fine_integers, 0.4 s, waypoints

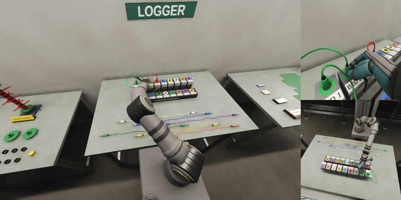R 702 97 968, 60 40 -70, 56 -83 1, 0, tips 15 32 104, 14 51 106, 5 37 53. Base. Camera 13 147 1546, 63 -10 -77, -16 -99 0
70195,9749,96781,-25853,-8010,-10979,0,1463,3184,10412,1406,5087,10588,549,3744,5300,0,0,0

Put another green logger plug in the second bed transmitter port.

70172,9808,96629,-25905,-8016,-10727,1013,1270,2134,10409,1304,5708,10488,549,3640,6140,-8,-7,-1
